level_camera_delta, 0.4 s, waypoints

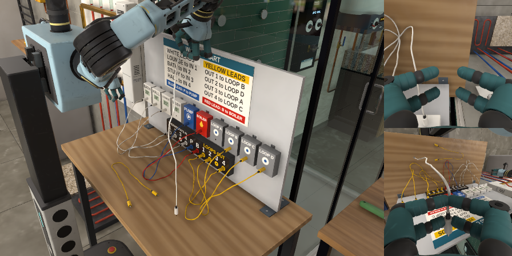R -9 258 895, -24 90 36, -57 -43 70, 0, tips 19 -5 108, 19 6 108, -19 11 107, -19 -11 107. L -397 680 1509, 3 100 2, -62 0 78, 24, tips 19 20 109, 19 -20 109, -19 -20 109, -19 20 109. Base. Camera 884, 0 49 87, 100 -1 0

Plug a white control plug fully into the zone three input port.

R500500500t500512489i500482483m500482484r500517484 L500500500500500500501t500500500i500499500m500500500r500500500 B500500500
